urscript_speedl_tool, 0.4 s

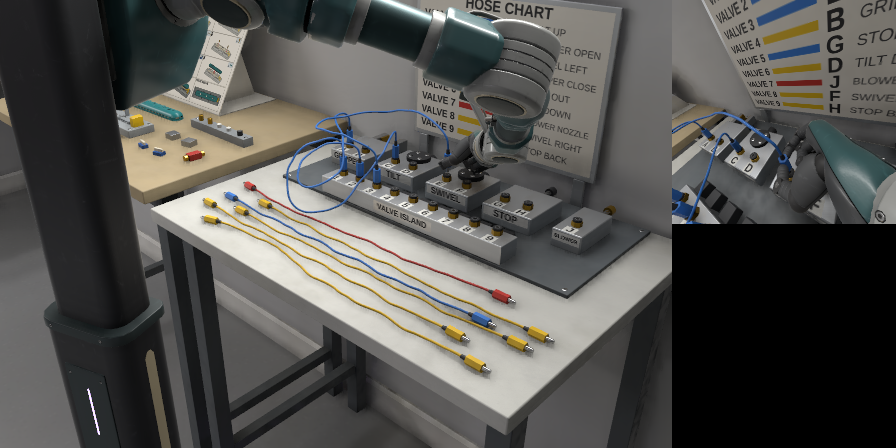R 200 520 1244, -64 63 43, 56 1 83, 2, tips 17 34 106, 18 58 108, 7 45 62, -10 43 55, -22 42 51. Base. Camera 600, -1 46 89, 100 2 0

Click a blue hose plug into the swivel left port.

speedl(in_tool([-0.008, 0.004, 0.010, 0.00, 0.00, 0.00]), a=5)
rq_move(255)
set_thumb([0.000, 0.000, 0.000])
set_index([0.000, 0.000, 0.000])
set_middle([0.000, 0.000, 0.000])
set_ring([0.000, 0.000, 0.000])
set_little([0.000, 0.000, 0.000])
set_base([0.000, 0.000, 0.000])
